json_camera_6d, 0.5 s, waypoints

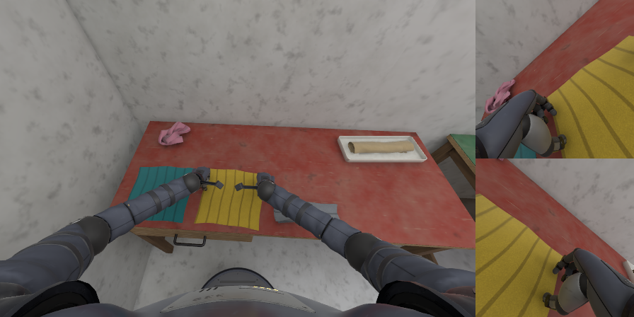R 99 137 877, 0 57 82, 11 -82 57, 25, tips 15 20 124, 15 74 125, 6 44 74, -10 40 66, -21 39 59. L -143 115 893, 0 57 82, -11 82 -57, 24, tips 14 -19 124, 15 -74 125, 7 -43 74, -10 -40 66, -21 -39 60. Base. Head 0 54. Camera 1607, 0 -58 -81
{"right": {"position": [0.099, 0.137, 0.877], "rotation": [-0.994, -0.089, 0.060, 0.107, -0.815, 0.569], "gripper": 0.025, "thumb": [0.015, 0.020, 0.124], "index": [0.015, 0.074, 0.125], "middle": [0.006, 0.044, 0.074], "ring": [-0.010, 0.040, 0.066], "little": [-0.021, 0.039, 0.059]}, "left": {"position": [-0.143, 0.115, 0.893], "rotation": [0.994, 0.090, -0.061, -0.108, 0.816, -0.568], "gripper": 0.024, "thumb": [0.014, -0.019, 0.124], "index": [0.015, -0.074, 0.125], "middle": [0.007, -0.043, 0.074], "ring": [-0.010, -0.040, 0.066], "little": [-0.021, -0.039, 0.060]}, "base": [0.000, 0.000, 0.000], "head": [0.001, 0.948]}

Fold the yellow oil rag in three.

{"right": {"position": [0.099, 0.138, 0.878], "rotation": [-0.994, -0.089, 0.060, 0.107, -0.815, 0.569], "gripper": 0.016, "thumb": [0.015, 0.025, 0.124], "index": [0.015, 0.067, 0.125], "middle": [0.006, 0.044, 0.074], "ring": [-0.010, 0.040, 0.065], "little": [-0.021, 0.039, 0.059]}, "left": {"position": [-0.144, 0.117, 0.896], "rotation": [0.994, 0.091, -0.059, -0.108, 0.817, -0.567], "gripper": 0.005, "thumb": [0.015, -0.024, 0.124], "index": [0.015, -0.069, 0.125], "middle": [0.007, -0.043, 0.074], "ring": [-0.010, -0.040, 0.066], "little": [-0.021, -0.039, 0.059]}, "base": [0.000, 0.000, 0.000], "head": [-0.001, 0.948]}
